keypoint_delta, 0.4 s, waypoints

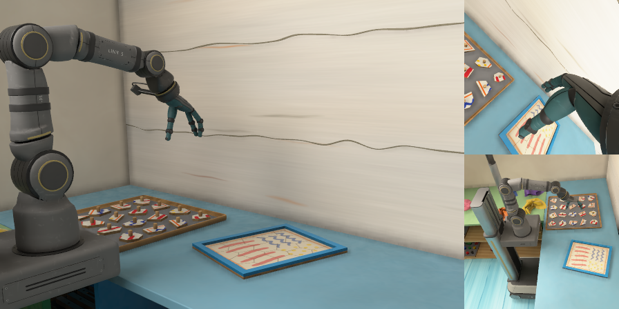R -136 172 1420, 0 100 0, 72 0 69, 81, tips 13 -10 103, 18 89 104, 3 90 105. Base. Camera 1228, -1 16 99, 100 3 0

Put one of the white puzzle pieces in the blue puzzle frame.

R493509517509501504493501496t500509501i500491501m500490500 B500500500
